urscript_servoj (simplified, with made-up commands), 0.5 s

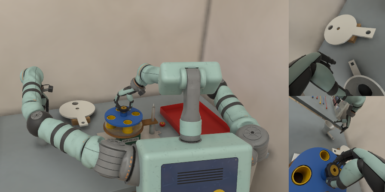R joints 115 29 -70 81 109 -73 40, 530 142 171, 0 0 -100, 48 88 0, 35, tips 13 17 104, 20 65 105, 5 65 105. L joints 83 73 -45 49 121 -108 20, 612 496 112, -37 2 -93, -91 18 36, 60, tips 13 10 103, 13 -88 104, 5 -37 63. Torso joints 142. Base. Camera -592 305 812, 87 -19 -45, -19 -98 5
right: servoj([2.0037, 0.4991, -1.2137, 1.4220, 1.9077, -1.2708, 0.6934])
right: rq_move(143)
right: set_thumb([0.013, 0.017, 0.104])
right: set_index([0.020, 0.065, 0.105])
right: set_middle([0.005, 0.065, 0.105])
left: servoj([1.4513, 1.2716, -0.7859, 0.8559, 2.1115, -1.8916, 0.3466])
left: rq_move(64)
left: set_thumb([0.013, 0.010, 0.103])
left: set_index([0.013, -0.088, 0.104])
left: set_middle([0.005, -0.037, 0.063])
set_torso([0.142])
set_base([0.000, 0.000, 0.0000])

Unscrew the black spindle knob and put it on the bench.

right: servoj([1.9290, 0.4518, -1.0935, 1.3019, 2.0823, -1.3527, 0.2681])
right: rq_move(191)
right: set_thumb([0.014, 0.034, 0.100])
right: set_index([0.019, 0.054, 0.104])
right: set_middle([0.005, 0.054, 0.103])
left: rq_move(63)
left: set_thumb([0.013, 0.011, 0.103])
left: set_index([0.013, -0.089, 0.104])
left: set_middle([0.005, -0.036, 0.063])
set_base([0.000, 0.000, -0.0002])
